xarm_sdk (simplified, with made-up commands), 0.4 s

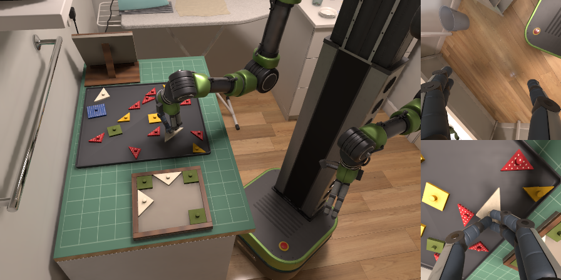R 462 -317 71, 0 0 -100, -17 99 -1, 0, tips 0 -6 145, 12 7 147, -12 4 146. L 212 239 21, 37 24 -90, -89 -20 -41, 126, tips 0 75 145, 12 -74 147, -12 -74 147. Base. Camera 895 369 870, -47 -50 -73, -76 64 5
right.set_servo_cartesian([462.5, -317.1, 71.5, -179.7, 0.1, -170.2])
right.set_gripper_position(0)
right.move_thumb(0.0, -6.5, 144.9)
right.move_index(11.5, 7.1, 147.0)
right.move_middle(-11.5, 3.7, 145.5)
left.set_servo_cartesian([212.4, 239.5, 20.8, -155.3, 8.0, -73.4])
left.set_gripper_position(850)
left.move_thumb(0.0, 75.2, 145.4)
left.move_index(11.5, -74.1, 146.5)
left.move_middle(-11.5, -74.1, 146.5)
base.move(0.0, 0.0, 0.0)

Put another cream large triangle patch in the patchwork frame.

right.set_servo_cartesian([465.3, -309.7, 80.4, -179.7, -0.1, -168.5])
right.set_gripper_position(2)
right.move_thumb(0.0, -3.5, 143.7)
right.move_index(11.5, 2.8, 145.2)
right.move_middle(-11.5, 2.3, 145.0)
left.set_servo_cartesian([212.6, 239.4, 20.7, -155.3, 8.1, -73.5])
base.move(0.2, 0.0, 0.0)
